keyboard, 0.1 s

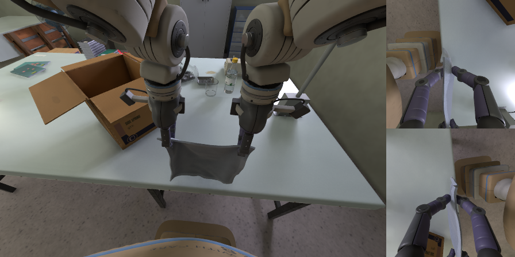R 120 286 197, 6 100 -3, -26 -1 -97, 0, tips 0 -6 147, 0 10 148. L -58 287 220, -4 100 4, 8 -4 100, 0, tips 0 9 145, 0 -7 145. Head 5 48. Camera 1293, 0 75 67, 100 0 0

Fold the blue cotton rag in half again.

-
